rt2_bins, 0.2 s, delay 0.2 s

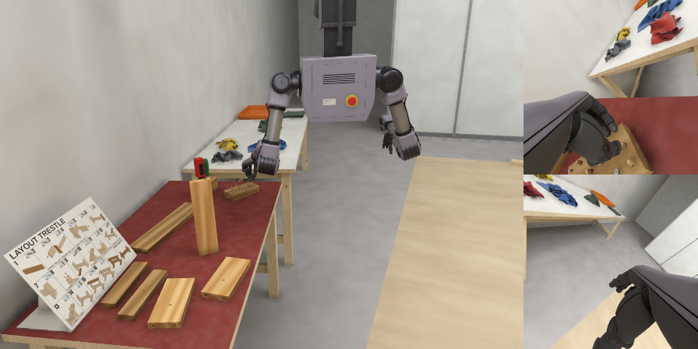R 498 -372 176, 0 0 -100, 100 0 0, 96, tips 15 -12 123, 26 105 124, 5 106 125, -16 106 122, -40 102 103. L 374 413 83, 0 8 -100, -75 -66 -5, 13, tips 15 -32 124, 22 -60 125, 5 -61 124, -11 -40 66, -27 -38 59. Base. Camera -1560 214 801, 94 7 -34, 5 -100 -6

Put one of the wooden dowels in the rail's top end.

0 128 128 128 128 128 128 0 128 128 128 128 128 128 128 128 128 128 128 128 128 128 128 128 127 123 130 128 128 214 128 128 128 128 128 128 128 128 128 128 128 128 128 128 128 128 128 128
